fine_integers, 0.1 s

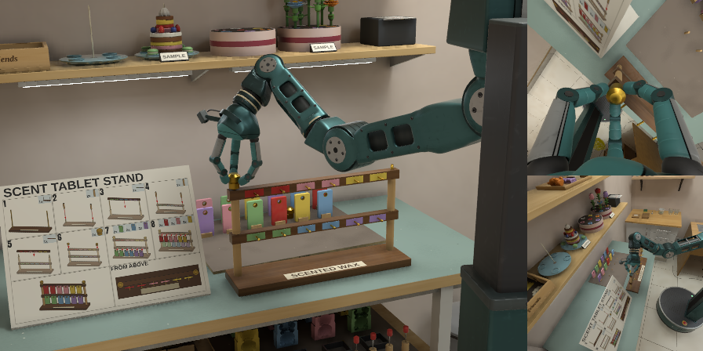R 492 418 259, 0 13 -99, 50 -86 -12, 26, tips 0 -20 152, 20 11 152, -18 10 152. Base. Camera -907 457 667, 96 -7 -28, -8 -100 -3
49174,41816,25903,-29090,-7756,-521,2567,0,-2007,15207,1958,1131,15238,-1794,1036,15182,0,0,0

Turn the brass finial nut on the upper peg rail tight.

49144,41819,25888,-30118,-2069,-888,1115,0,-1499,14992,1129,672,14883,-1096,595,14850,0,0,-4
